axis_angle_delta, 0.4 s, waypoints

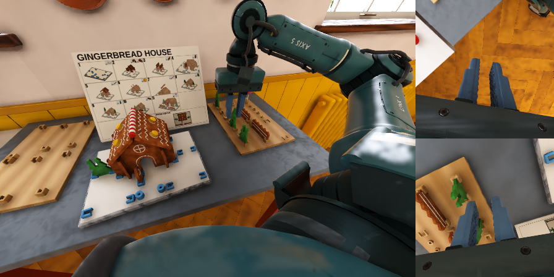R 357 -297 142, 0 1 -100, 41 91 0, 19. L 348 390 291, 0 1 -100, -94 -35 0, 15. Base. Head -32 43. Camera 99 -44 364, 62 -39 -68, -53 -85 0

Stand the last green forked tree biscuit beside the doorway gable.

right position: -1.3 -5.0 -3.3; rotation: -0.01 0.01 1.00 10.4
left position: 0.1 0.0 0.0
base: 0.0 0.0 0.0
